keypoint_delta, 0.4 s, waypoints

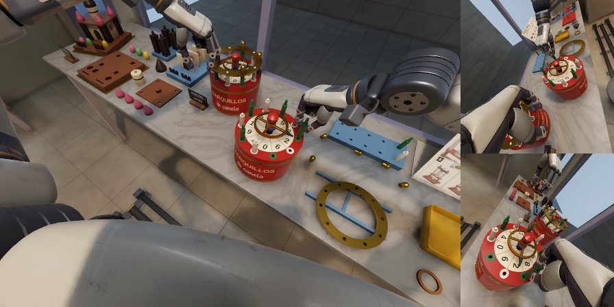R 193 353 318, -4 100 6, -57 -7 82, 2, tips 15 35 125, 16 58 126, 7 45 62, -10 42 56, -22 41 51. L -81 275 466, -1 100 0, -100 -1 0, 33, tips 15 -22 125, 24 -71 126, 6 -71 125, -10 -40 66, -21 -39 60. Camera 550, 0 84 54, 100 0 0

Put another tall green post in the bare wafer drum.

R499507499498500505503501497t502513496i502488496m500500500r500500500l500500500 L500500500504500500495500500t500500500i500500500m500500500r500500500l500500500
